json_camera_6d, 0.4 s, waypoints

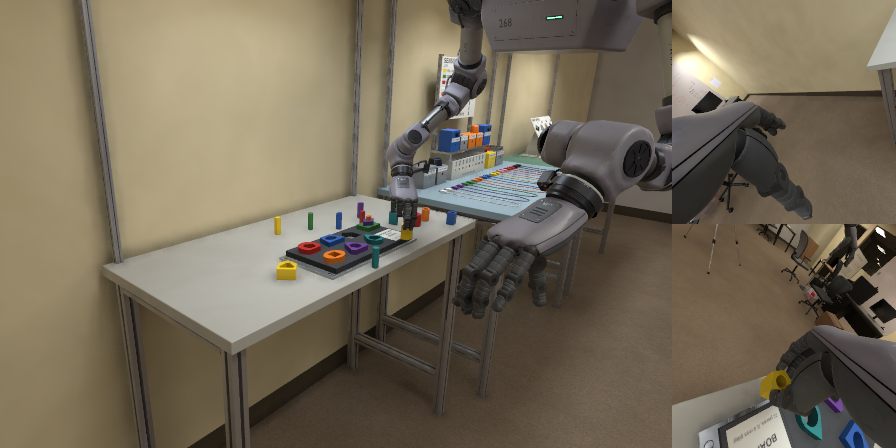R 209 -1 1357, -3 95 31, 4 31 -95, 24, tips 15 26 124, 22 67 125, 5 65 125, -11 40 59, -27 38 54. L 213 96 587, -11 97 22, 94 3 34, 96, tips 15 12 123, 26 -105 124, 5 -106 125, -16 -106 122, -40 -102 103. Base. Camera 1340, 2 -95 -31
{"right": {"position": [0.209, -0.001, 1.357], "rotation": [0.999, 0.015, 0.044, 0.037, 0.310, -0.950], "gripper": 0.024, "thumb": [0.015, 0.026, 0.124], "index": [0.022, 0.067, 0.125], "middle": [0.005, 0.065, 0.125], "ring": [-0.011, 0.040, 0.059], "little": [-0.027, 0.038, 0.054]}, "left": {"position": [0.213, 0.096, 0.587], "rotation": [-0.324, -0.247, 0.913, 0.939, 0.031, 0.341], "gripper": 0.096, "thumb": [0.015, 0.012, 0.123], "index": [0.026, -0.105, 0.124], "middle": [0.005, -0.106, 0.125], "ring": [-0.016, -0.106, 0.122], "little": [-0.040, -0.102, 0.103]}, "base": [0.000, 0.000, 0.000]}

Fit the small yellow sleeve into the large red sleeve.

{"right": {"position": [0.125, -0.028, 1.319], "rotation": [0.956, 0.117, -0.269, -0.292, 0.285, -0.913], "gripper": 0.009, "thumb": [0.017, 0.053, 0.115], "index": [0.021, 0.053, 0.121], "middle": [0.005, 0.051, 0.119], "ring": [-0.012, 0.042, 0.056], "little": [-0.027, 0.039, 0.051]}, "left": {"position": [0.212, 0.096, 0.587], "rotation": [-0.324, -0.246, 0.913, 0.939, 0.031, 0.341], "gripper": 0.096, "thumb": [0.015, 0.012, 0.123], "index": [0.026, -0.105, 0.124], "middle": [0.005, -0.106, 0.125], "ring": [-0.016, -0.106, 0.122], "little": [-0.040, -0.102, 0.103]}, "base": [0.000, 0.000, 0.000]}
